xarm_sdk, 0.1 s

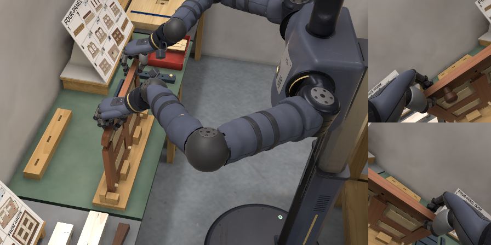R 586 -116 1119, 16 -2 -99, 98 -8 16, 14, tips 15 30 124, 23 60 125, 6 59 126, -10 43 56, -22 42 51. L 607 142 1116, 16 -2 -99, -98 8 -16, 14, tips 15 -31 125, 24 -60 125, 6 -61 125, -10 -43 56, -22 -42 51. Camera 353 1106 2125, 3 -71 -71, -99 -9 5
right.set_servo_cartesian([586.3, -115.7, 1118.6, 170.5, 0.3, 85.1])
right.set_gripper_position(124)
right.move_thumb(14.5, 30.5, 124.5)
right.move_index(23.2, 59.6, 125.1)
right.move_middle(6.5, 59.4, 126.0)
right.move_ring(-10.2, 42.8, 55.5)
right.move_little(-22.0, 42.0, 50.9)
left.set_servo_cartesian([607.4, 142.3, 1116.3, -170.5, -0.4, -94.9])
left.set_gripper_position(126)
left.move_thumb(14.9, -30.9, 124.9)
left.move_index(23.7, -59.8, 125.4)
left.move_middle(6.1, -60.5, 125.4)
left.move_ring(-9.9, -43.4, 55.7)
left.move_little(-21.7, -41.8, 50.9)

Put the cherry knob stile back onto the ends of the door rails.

right.set_servo_cartesian([586.6, -115.6, 1117.2, 177.9, 0.4, 85.2])
right.set_gripper_position(3)
right.move_thumb(15.1, 47.2, 119.5)
right.move_index(22.5, 52.4, 123.2)
right.move_middle(6.1, 51.4, 122.8)
right.move_ring(-10.5, 42.3, 56.1)
right.move_little(-21.6, 42.0, 50.9)
left.set_servo_cartesian([607.8, 142.3, 1115.9, -177.9, -0.6, -94.8])
left.set_gripper_position(0)
left.move_thumb(16.1, -46.5, 119.8)
left.move_index(21.9, -49.3, 121.4)
left.move_middle(6.2, -56.2, 123.7)
left.move_ring(-10.0, -43.7, 55.5)
left.move_little(-21.3, -41.8, 50.9)
